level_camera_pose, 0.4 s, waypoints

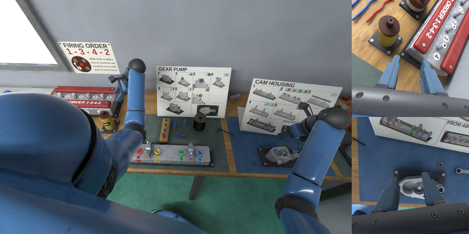R 501 602 378, -1 95 32, 98 -5 19, 44. L -315 589 618, -62 78 -3, -36 -25 90, 41. Base. Camera 768, 0 78 62, 100 0 0
R625651344499595532598495519044 L421647405438578497464475590041 B500500500

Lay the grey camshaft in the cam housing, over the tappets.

L421647405438578497464475590040 B563388528
